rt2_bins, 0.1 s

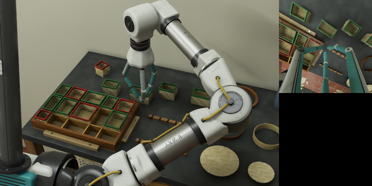R 537 -200 80, 1 3 -100, -10 -99 -3, 14, tips 0 -14 199, 12 7 199, -11 7 199. Base. Camera -355 -498 920, 71 24 -66, 29 -96 -4

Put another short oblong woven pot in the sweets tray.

0 143 115 128 127 128 128 234 128 128 128 128 128 128 128 128 128 128 128 128
